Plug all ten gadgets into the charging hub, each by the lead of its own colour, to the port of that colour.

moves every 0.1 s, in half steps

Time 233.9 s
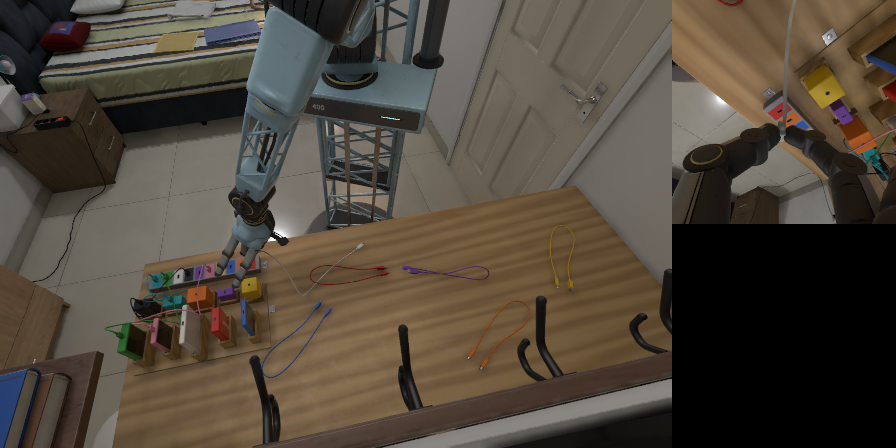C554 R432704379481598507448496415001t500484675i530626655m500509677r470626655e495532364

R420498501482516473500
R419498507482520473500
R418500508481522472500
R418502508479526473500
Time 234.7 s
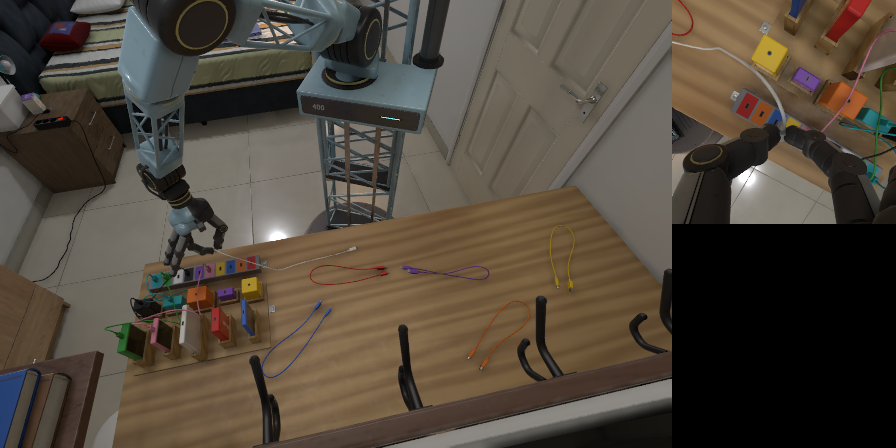C554 R397705380517596477420500440001t500484675i530626655m500509677r470626655e445540378

R415508508471536479500
R412508507468540482500
R408512508468540484500
R406514507469540486500
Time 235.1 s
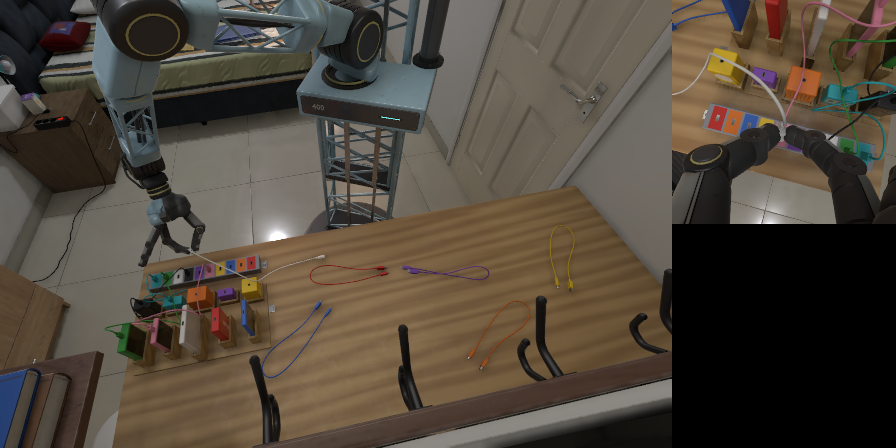C554 R378706382520586453406503465001t500484675i530626655m500509677r470626655e422549392

R408522498467540487500
R409534490467540490500
R421546486471534495500
R444558483476528498500
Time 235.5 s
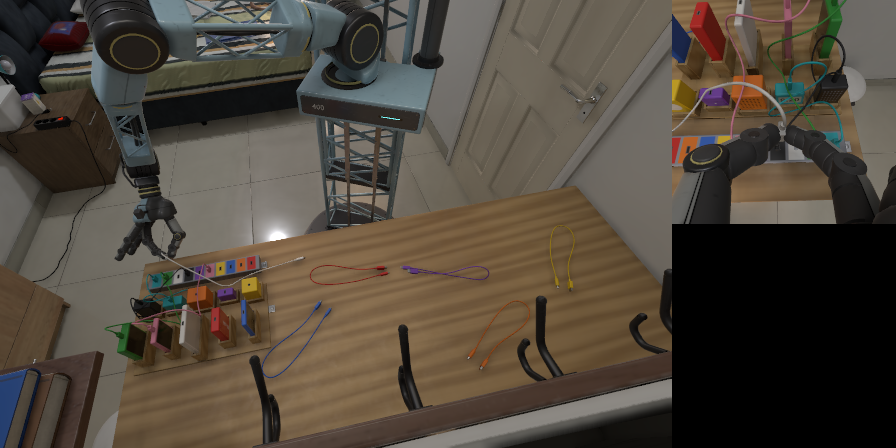C554 R359713380512571431401506490001t500484675i530626655m500509677r470626655e405563406

R468556484484520499500
R488548491493510501500
R499530496
R503514498498502501500
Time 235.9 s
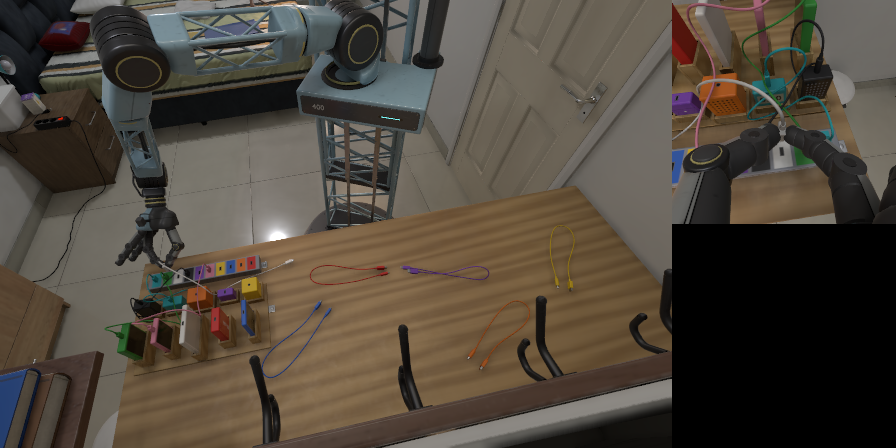C554 R354723378506566425400507498001t500484675i530626655m500509677r470626655e400573410

hold
hold
hold
hold
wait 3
